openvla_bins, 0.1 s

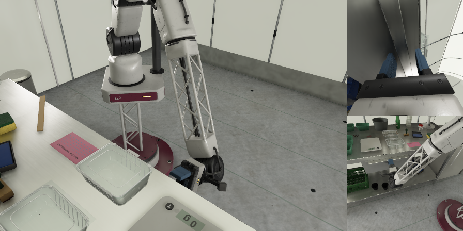R 3 189 743, -57 6 -82, 26 -93 -25, 46. Camera 1412, 1 -82 -57

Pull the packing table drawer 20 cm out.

126 128 126 128 128 129 16
